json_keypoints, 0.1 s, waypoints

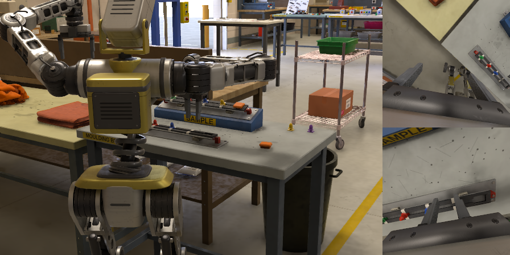R 380 -185 84, 0 0 -100, -51 -86 0, 36. L 449 275 313, 0 0 -100, 0 -100 0, 110. Base. Camera -1485 -315 569, 96 7 -27, 7 -100 -2
{"right": {"points": [379.7, -185.5, 203.8, 394.3, -161.1, 83.9, 365.9, -209.2, 83.6]}, "left": {"points": [448.5, 274.9, 432.5, 448.6, 209.7, 312.6, 448.5, 339.7, 312.4]}, "base": [0.0, 0.0, 0.000]}

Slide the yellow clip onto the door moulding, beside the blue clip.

{"right": {"points": [381.9, -259.2, 201.0, 395.4, -235.3, 80.9, 368.1, -284.0, 81.1]}, "left": {"points": [448.7, 274.6, 432.4, 448.8, 209.5, 312.4, 448.7, 339.5, 312.4]}, "base": [-0.1, 0.0, -0.001]}
